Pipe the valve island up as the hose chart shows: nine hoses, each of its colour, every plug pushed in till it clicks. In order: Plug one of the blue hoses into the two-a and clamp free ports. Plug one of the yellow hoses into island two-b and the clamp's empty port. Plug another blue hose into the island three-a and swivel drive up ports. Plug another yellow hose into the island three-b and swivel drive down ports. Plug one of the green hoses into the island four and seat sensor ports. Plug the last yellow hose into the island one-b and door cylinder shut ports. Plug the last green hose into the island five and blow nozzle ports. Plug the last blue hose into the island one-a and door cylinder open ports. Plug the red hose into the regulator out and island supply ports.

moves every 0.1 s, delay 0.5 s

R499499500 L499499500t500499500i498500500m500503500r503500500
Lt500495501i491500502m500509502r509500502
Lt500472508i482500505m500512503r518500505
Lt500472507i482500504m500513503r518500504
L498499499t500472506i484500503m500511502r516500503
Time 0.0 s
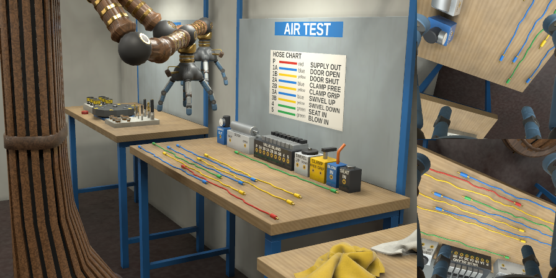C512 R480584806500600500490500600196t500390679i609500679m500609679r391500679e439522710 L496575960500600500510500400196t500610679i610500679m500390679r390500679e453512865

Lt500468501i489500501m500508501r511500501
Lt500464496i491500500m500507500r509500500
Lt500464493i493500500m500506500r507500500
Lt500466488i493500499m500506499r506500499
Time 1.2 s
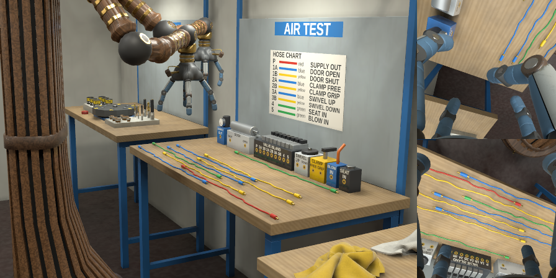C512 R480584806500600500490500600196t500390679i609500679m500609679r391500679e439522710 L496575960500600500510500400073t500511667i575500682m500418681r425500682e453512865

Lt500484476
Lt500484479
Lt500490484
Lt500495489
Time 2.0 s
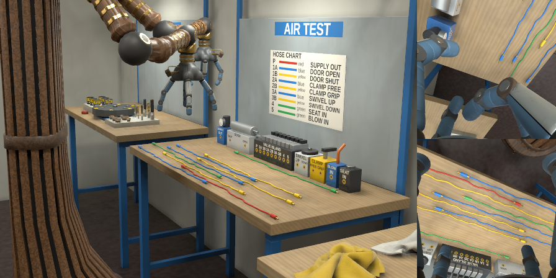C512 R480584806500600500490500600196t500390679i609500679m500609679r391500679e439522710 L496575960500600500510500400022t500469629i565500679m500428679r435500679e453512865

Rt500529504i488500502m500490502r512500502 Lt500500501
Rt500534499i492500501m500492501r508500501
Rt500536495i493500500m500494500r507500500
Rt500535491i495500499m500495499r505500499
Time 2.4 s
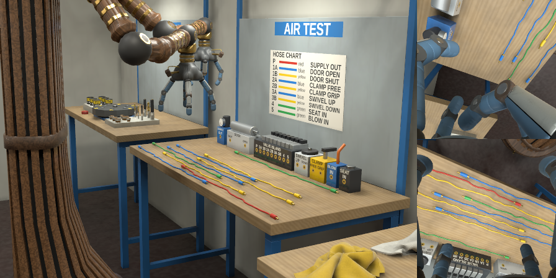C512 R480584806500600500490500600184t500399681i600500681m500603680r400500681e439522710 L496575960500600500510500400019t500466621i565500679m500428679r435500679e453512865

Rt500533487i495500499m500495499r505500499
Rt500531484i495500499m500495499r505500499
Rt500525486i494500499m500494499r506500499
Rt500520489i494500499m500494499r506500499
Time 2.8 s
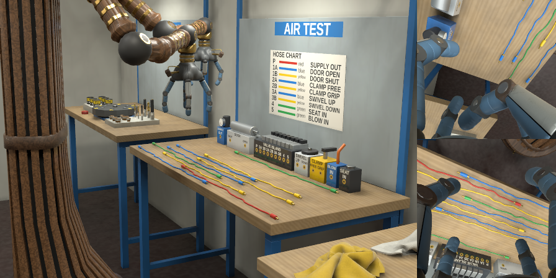C512 R480584806500600500490500600129t500441686i585500684m500590683r415500684e439522710 L496575960500600500510500400019t500466622i565500679m500428679r435500679e453512865

Rt500517491i494500499m500494499r506500499
Rt500516491i495500499m500494499r505500499
Rt500516489i495500498m500494498r505500498
R498499499t500515488i495500498r505500498
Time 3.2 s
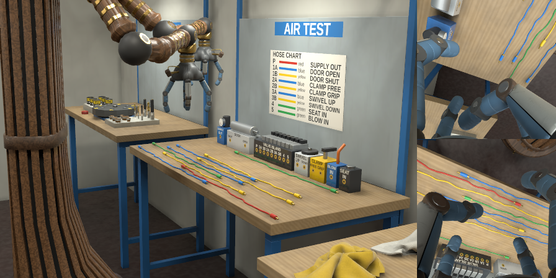C512 R480584806500600500490500600080t500484670i578500683m500583681r422500683e439522710 L496575960500600500510500400019t500466622i565500679m500428679r435500679e453512865

R497499499t500516481i495500498r505500498
Rt500516478m500499500
Rt500514481i498500499r502500499
Rt500508485
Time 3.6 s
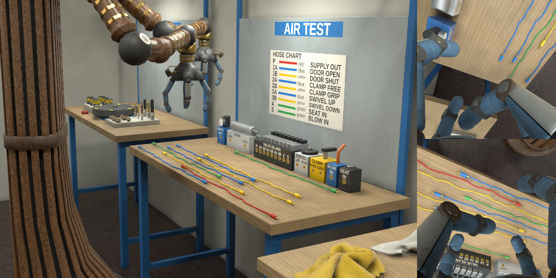C512 R480584806500600500490500600049t500507657i571500682m500576680r429500682e439522710 L496575960500600500510500400019t500466622i565500679m500428679r435500679e453512865

Rt500504491 Lm500503500
Rt500501494 Lm500511502
Lm500507503
Rt500500499 Lm500512501
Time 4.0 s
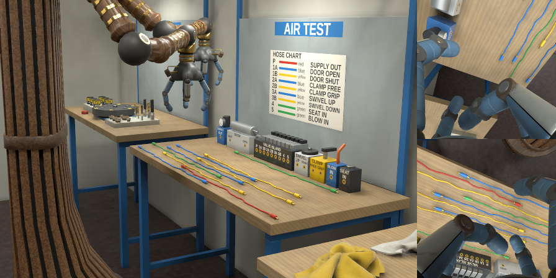C512 R479584806500600500490500600025t500528634i566500679m500572679r434500679e439522710 L496575960500600500510500400019t500466622i565500679m500428679r435500679e453512865

Lm500517498
Lm500517497
Lm500517497
Lm500516496
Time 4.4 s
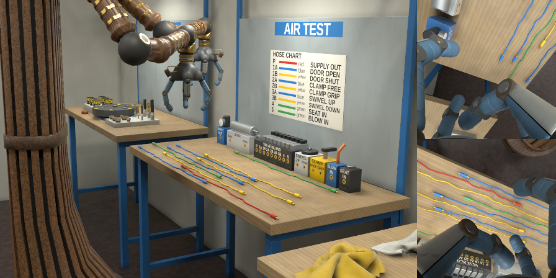C512 R479584806500600500490500600019t500534622i565500679m500572679r435500679e439522710 L496575960500600500510500400013t500466622i565500679m500433680r435500679e453512865

Lm500516495
Lm500516494
Lm500515493
Lm500515493
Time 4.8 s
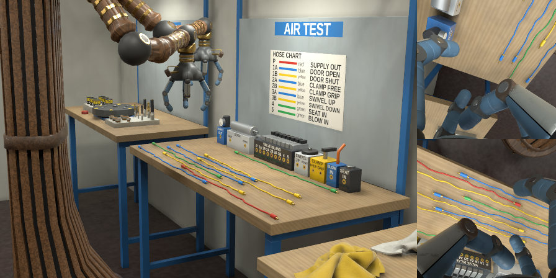C512 R479584806500600500490500600019t500534621i565500679m500572679r435500679e439522710 L496575960500600500510500400000t500466622i565500679m500451679r435500679e453512865

Lm500514492
Rm500498500 Lm500514491
Rm500489501 Lm500513491
Rm500493503 Lm500513490
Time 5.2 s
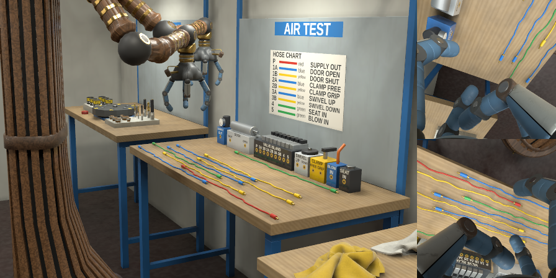C512 R479584806500600500490500600019t500534621i565500679m500572679r435500679e439522710 L496575960500600500510500400000t500466622i565500679m500470673r435500679e453512865

Rm500488501 Lm500512490
Rm500483497 Lm500511489
Rm500483497 Lm500511489
Rm500483496 Lm500510489
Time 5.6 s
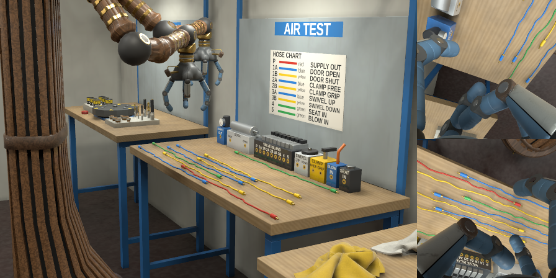C512 R479584806500600500490500600018t500534621i565500679m500571679r435500679e439522710 L496575960500600500510500400000t500466622i565500679m500487663r435500679e453512865

Rm500484495 Lm500510489
Rm500484495 Lm500510488
Rm500484494 Lm500509488
Rm500485493 Lt500499502m500509488
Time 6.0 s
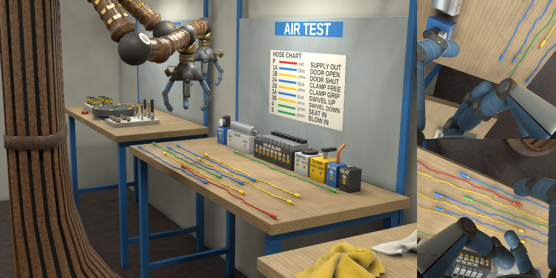C512 R479584806500600500490500600001t500534621i565500679m500554679r435500679e439522710 L496575960500600500510500400000t500466620i565500679m500499652r435500679e453512865

Rm500485493 Lm500509488
Rm500486492 Lm500508488
Rm500486491 Lm500508489
Rm500487491 B502498503
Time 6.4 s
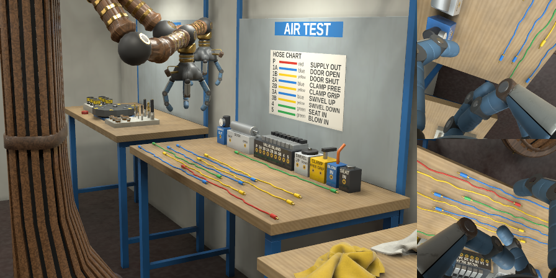C512 R479584806500600500490500600000t500534621i565500679m500535674r435500679e439522710 L496575960500600500510500400000t500467619i565500679m500503646r435500679e453512865

Rm500488490 B508493511
Rm500488490 B517486521
Rm500489489 B525479530
Rm500490489 B532473538
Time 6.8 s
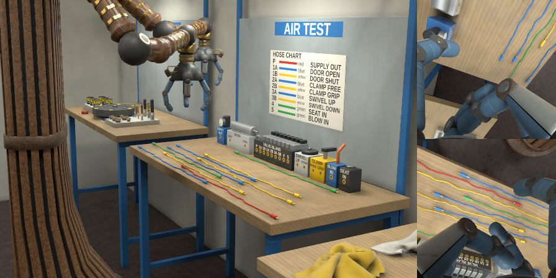C512 R479584806500600500490500600000t500534622i565500679m500517665r435500679e439522710 L496575960500600500510500400000t500466618i565500679m500504641r435500679e453512865

Rm500490488 B537470545
Rm500490488 L500498498m500508491 B541467549
Rt500501502m500491488 L497498500 B542466551
Rm500491488 B541467551
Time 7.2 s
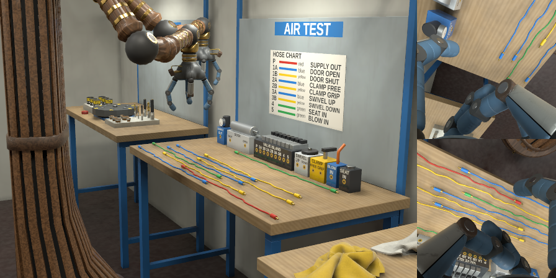C512 R484584809501600500486500599000t500534621i565500679m500503653r435500679e447522710 L494575963500600500514500401000t500466617i565500679m500504641r435500679e455512866

Rm500491488 B539469548
Rm500492489 B535472543
Lm500508490 B529476537
B522481528
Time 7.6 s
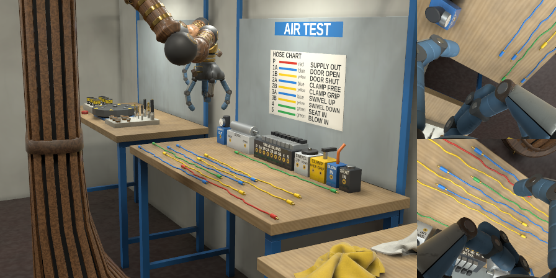C512 R503584815500600500472500596000t500533619i565500679m500497645r435500679e477522712 L491575968500600500528500404000t500466617i565500679m500504641r435500679e465512867

Rm500492491 B515488518
B507495508
Lm500508490
hold
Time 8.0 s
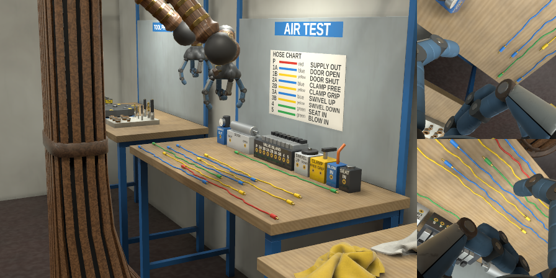C512 R519584824500600500459500591000t500534618i565500679m500496641r435500679e509522719 L486575975500600500541500409000t500465617i565500679m500505640r435500679e474512871

hold
hold
Rm500492491 Lm500508490
hold
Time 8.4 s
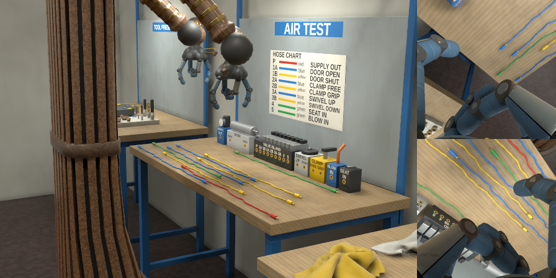C512 R524584828500600500455500589000t500535618i565500679m500496641r435500679e522522724 L484575977500600500545500411000t500465617i565500679m500505641r435500679e478512873

hold
hold
hold
hold
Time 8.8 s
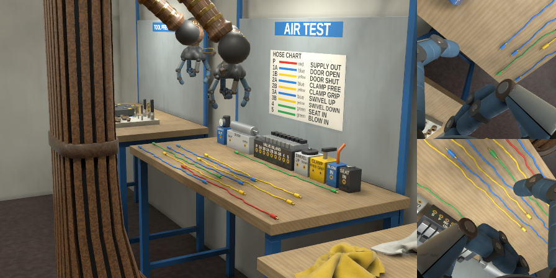C512 R523584828500600500455500589000t500535617i565500679m500496641r435500679e521522724 L483575977500600500545500411000t500465616i565500679m500505640r435500679e478512873

L499499500500501500500
Rm500492491 L499499500501503501500
L499498500502506503500
L498498500502510504500e491510499
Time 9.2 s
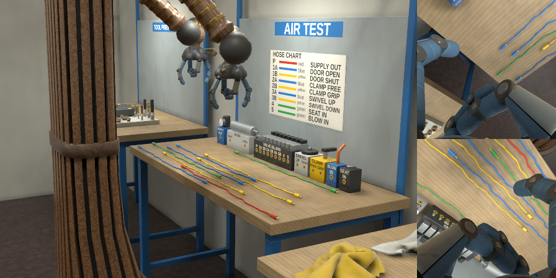C512 R524584828500600500455500589000t500535617i565500679m500496641r435500679e522522724 L484575977500600500545500411000t500465617i565500679m500505641r435500679e478512873

L498497499502514505500
L497498498503517506500e484516498
Rm500492490 L499498497503520508500e481518496
L499500495503522509500e479519496
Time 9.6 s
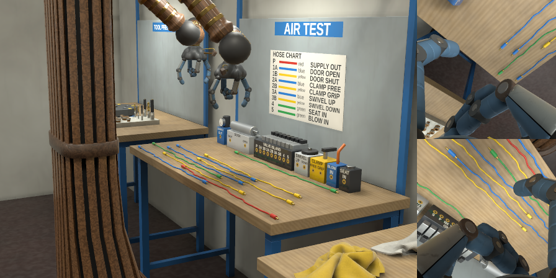C512 R524584828500600500455500589000t500535617i565500679m500496641r435500679e521522724 L483575977499600501542501409000t500465616i565500679m500505640r435500679e477512873

L501501492502523510500m500508490e479519495
L502504489501524511500e477519495
L503506486500525511500e476518495
L502508484499525511500e475517495
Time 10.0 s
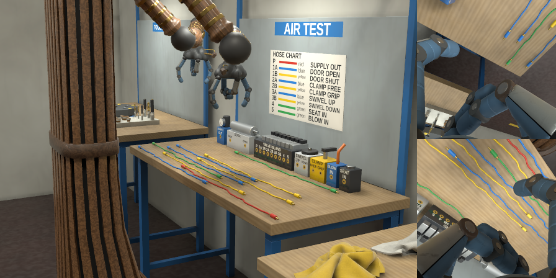C512 R524584828500600500455500589000t500535617i565500679m500495640r435500679e521522724 L482574977491599506520508402000t500465616i565500679m500506640r435500679e472518871

L502509482498525511500e476516495
Rm500492490 L501510481498523511500e478514495
L501511480498521510500e480512495
L500511481497518509500e482510496
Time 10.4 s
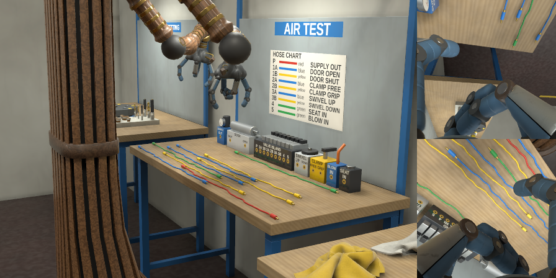C512 R524584828500600500455500589000t500535617i565500679m500495641r435500679e522523724 L483575974478596515482511402000t500465616i565500679m500506640r435500679e462527869

L500510483497515508500e486507497
L499508486497512506500e490505498
L498506490498508504500e493503499
L499503494499504502500m500508489
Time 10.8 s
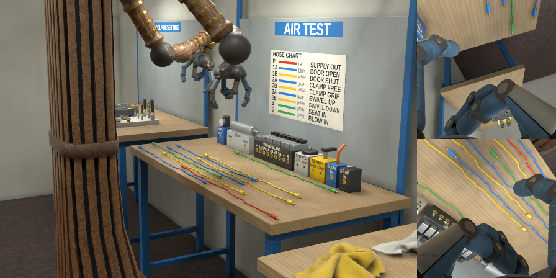C512 R524584828500600500455500589000t500535616i565500679m500495640r435500679e522522724 L484579966468592523447503415000t500465616i565500679m500506639r435500679e450535866

hold
hold
L499499500500500500500
Rm500492491
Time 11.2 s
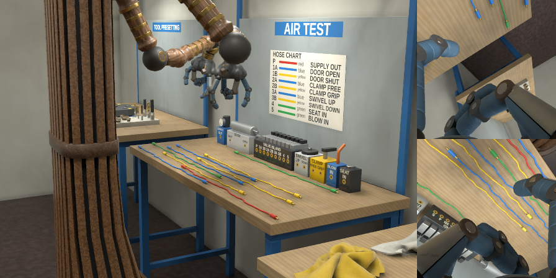C512 R524584828500600500455500589000t500535617i565500679m500495641r435500679e522522724 L484583960464589527430493429000t500465616i565500679m500506640r435500679e442540864

Rm500492490
hold
L500499500499501499500
L503498501499503499500
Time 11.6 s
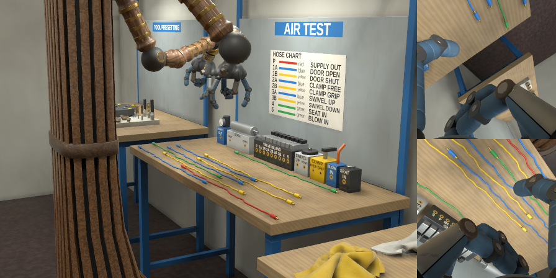C512 R524584828500600500455500589000t500535616i565500679m500495640r435500679e522522724 L484584959463589527428492431000t500465615i565500679m500506639r435500679e440540863

Rm500492490 L505498502499504499500
L507498503499505498500e502499507
L509497503498506498500e500499509
L510496503498508498500e501498508
L512496504498509497500e501498508
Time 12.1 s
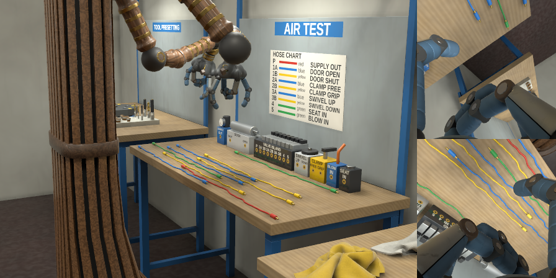C512 R524584828500600500455500589000t500535616i565500679m500495640r435500679e522522724 L484584959464589527428491432000t500465616i565500679m500506640r435500679e440540863

L513496505497510496500e501498509
L515495505497512496500e501498510
L517495505497513496500e500498511
L517495505498514496500e500498512
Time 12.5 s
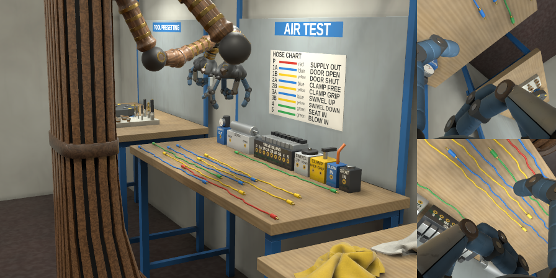C512 R524584828500600500455500589000t500535616i565500679m500494640r435500679e522523724 L488583960467590528422491437000t500465616i565500679m500506640r435500679e441540865

L517494504498515496500e499498512
L518494503497515496500e498498513
L518494503497516496500e498498514
L518494503498517496500e497498513
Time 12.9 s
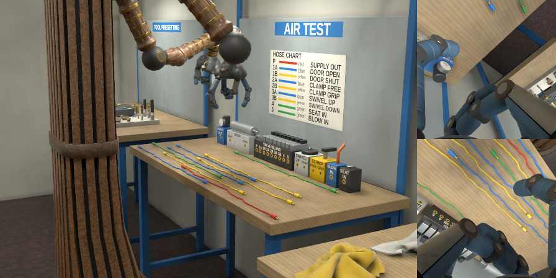C512 R524584828500600500455500589000t500535616i565500679m500494639r435500679e522522724 L495582963476593529413493451000t500465615i565500679m500507639r435500679e440539869

L518494502498518496500e496498513
Rm500492490 L517495500498518496500e495498514
L515495499498518496500e494498514
L514496498498519496500e494498514
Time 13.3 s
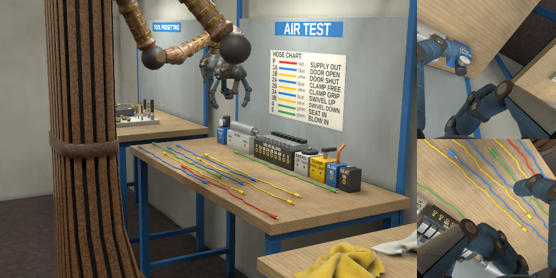C512 R524584828500600500455500589000t500535616i565500679m500494640r435500679e522522724 L503580964487595529404496471000t500465616i565500679m500506640r435500679e439539874

L514497497498519496500e493498514
L513497496498518497500e493498514
L511498495498518497500e493498514
L510499494498518497500m500508489e492499513
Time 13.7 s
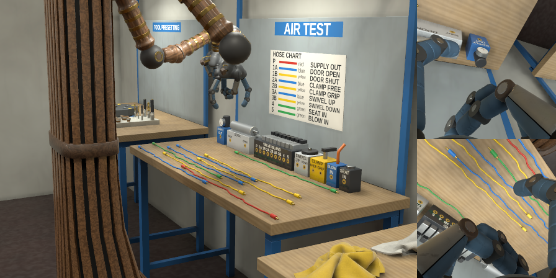C512 R524584828500600500455500589000t500535615i565500679m500494639r435500679e522522724 L512578965499596527400499498000t500465615i565500679m500507639r435500679e437538880

L508500492498518497500e491499512
Rm500492490 L507501491498517497500e491499511
L505502491498516497500e491498510
L504502490498516497500e491498510
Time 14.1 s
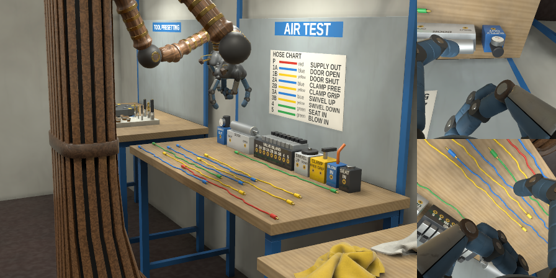C512 R524584828500600500455500589000t500535616i565500679m500494640r435500679e521522724 L519577964510597523404504526000t500465615i565500679m500507640r435500679e433538885

L503503490498515498500e491499510
L502503490498513498500e492499509
L501503490498512498500e492499508
L500503489499512498500e492499507
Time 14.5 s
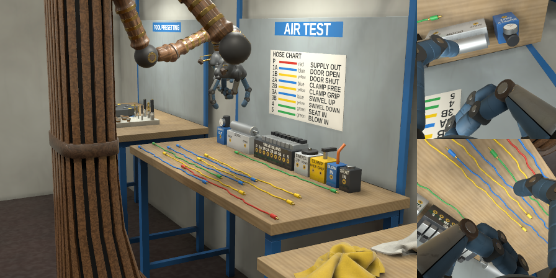C512 R524584828500600500455500589000t500535616i565500679m500494640r435500679e522523724 L524577961519597517415508551000t500465615i565500679m500507639r435500679e429538890

L500503490499511498500e493499506
L499503491498509498500e495498506
L499503492498508499500e496498506
L499503493499507499500e497498506
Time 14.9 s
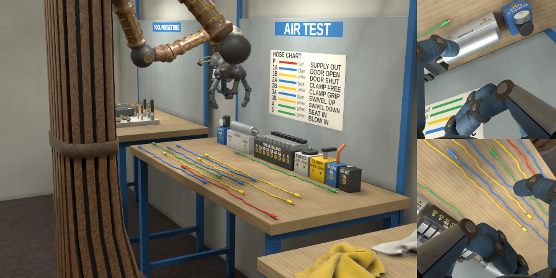C512 R524584828500600500455500589000t500535615i565500679m500494639r435500679e522523724 L526579956525596509428512569000t500465615i565500679m500507640r435500679e425538893

L499502494499505499500e497499505
L498501495499504499500e498499504
L498500496e499499503
L499499497
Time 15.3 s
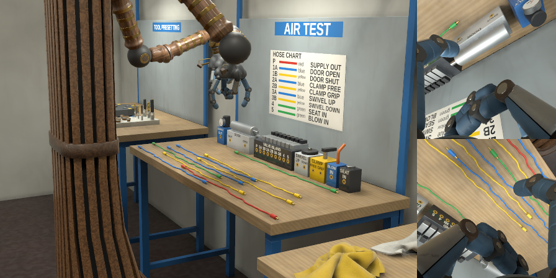C512 R524584828500600500455500589000t500535616i565500679m500494640r435500679e522522724 L526580952528596503441515579000t500465615i565500679m500507640r435500679e421538895

hold
hold
L499499499500501500500
hold
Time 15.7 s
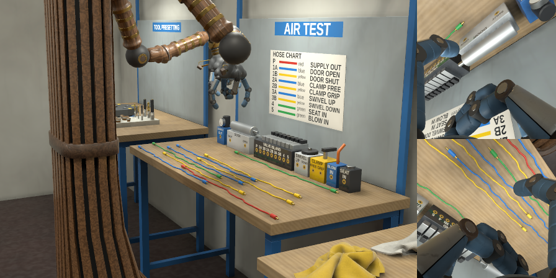C512 R524584828500600500455500589000t500535615i565500679m500493639r435500679e522523724 L526582950529596499448516584000t500465615i565500679m500507639r435500679e419538896

R500499499 L499498499
R502499497500498499500 L497495499
R506499494499496499500 L496491499
R510498491498494498500 L493486498
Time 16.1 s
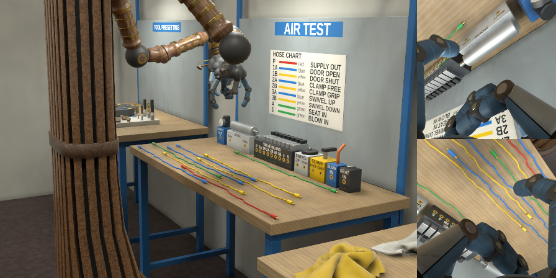C512 R524584828500600500455500589000t500535616i565500679m500493640r435500679e522522724 L526582949530596499449517584000t500465615i565500679m500507640r435500679e418538896

R515497489498491498500 L491488497501502501500
R519496486498489497500 L490500494502505501500
R523496483497487496500 L490515491503508502500
R524496482497487496500 L489532489505511503500
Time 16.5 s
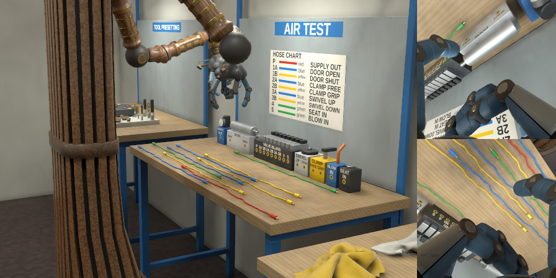C512 R524584828501600500454500589000t500535615i565500679m500493639r435500679e522522724 L526581949530596499450517585000t500465615i565500679m500507639r435500679e418538896

R524496483497487496500 L488544488506514504500m500508489
R523496483497486496500 L489549486506515504500
R523496483496486496500 L489550486506514504500
R523496483496487496500m500492489 L488551487507514504500
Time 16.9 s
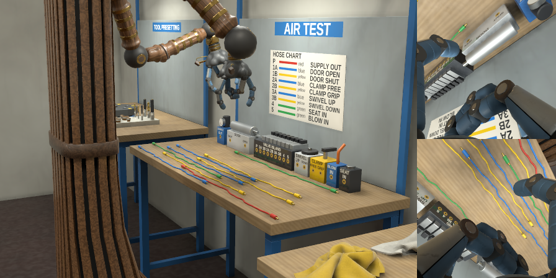C512 R531583823504600497443505582000t500535615i565500679m500493640r435500679e527517721 L522578948529596499453515587000t500465615i565500679m500507640r435500679e417539895

R523496483497487496500 L488550487507514504500
R523496483497486496500 L489547486507514504500
R523496483497486496500 L491540485507515503500
R523496484497487496500 L496526485507515502500
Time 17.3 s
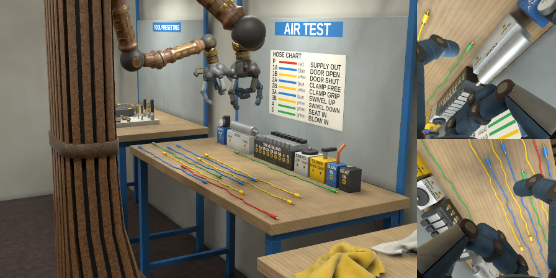C512 R542582816511599494427512568000t500535615i565500679m500493640r435500679e534508715 L518596944524597501470506595000t500465615i565500679m500507639r435500679e413543887

R523496483497487496500 L500509485507514501500
R523496483498486495500 L505490485508514499500
R524495483499486495500 L509477485508514498500
R523496482499487495500 L511471484508514498500
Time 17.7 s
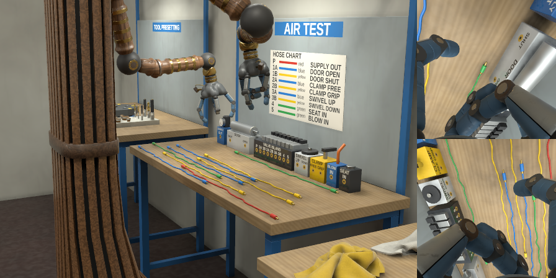C512 R553580808519598492416520550000t500535615i565500679m500493639r435500679e539499710 L513618938518598506492495600000t500465615i565500679m500507639r435500679e411545879

R523496482500487495500 L512471484507515499500
R522496484501486495500 L512471485507515499500
R523495484501486495500 L512470485508515498500
R522496483501486495500 L511470485508515498500
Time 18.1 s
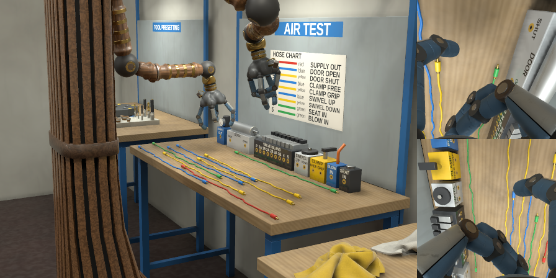C512 R564579801527596493409528530000t500535615i565500679m500493640r435500679e542489704 L513623932519597512515485598000t500465615i565500679m500507639r435500679e409547871

R522496483501487495500 L511470485507514498500
R522496483501487494500 L511470486507514498500
R523495484501486494500 L511471486507515498500
R523495483501486495500 L511471486507515498500
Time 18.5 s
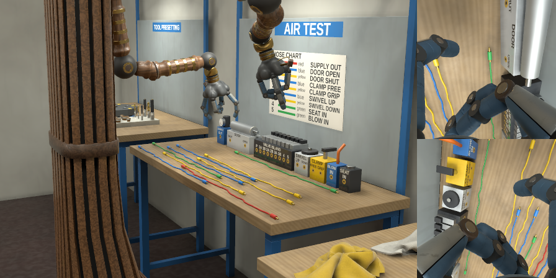C512 R575578793535594498407534510000t500535615i565500679m500493639r435500679e542480695 L519610925525595518536473589000t500465615i565500679m500508639r435500679e408548865

R523495483501487495500 L512471486507515498500
R523496483501487495500 L512471486507515498500
R521496484501487495500 L510471486507514498500
R518496486500489495500 L509473487507513498500
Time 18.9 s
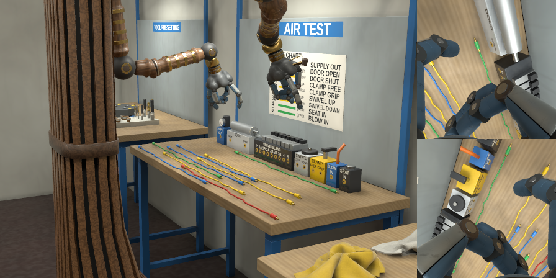C512 R586576786541591507410542491000t500535615i565500679m500493640r435500679e541472686 L525597919533592523554462576000t500465615i565500679m500507640r435500679e407549860

R514496489500491496500 L508478489506511498500
R510497493501494498500 L505485494503507499500
R505498496501496499500 L502491497502504499500
L500496499501502499500
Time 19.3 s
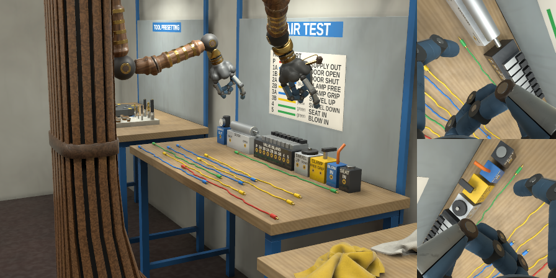C512 R597575778545588517417548473000t500535615i565500679m500493639r435500679e539463679 L531584912541588524568453556000t500465615i565500679m500508639r435500679e407549859

hold
hold
hold
hold
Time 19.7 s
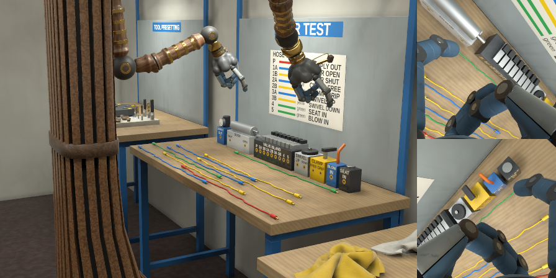C512 R604574773547585524424553462000t500535615i565500679m500493639r435500679e538457675 L535574907546585524575448541000t500465615i565500679m500507640r435500679e408549860

hold
R498498502 L498499502
hold
L498500501
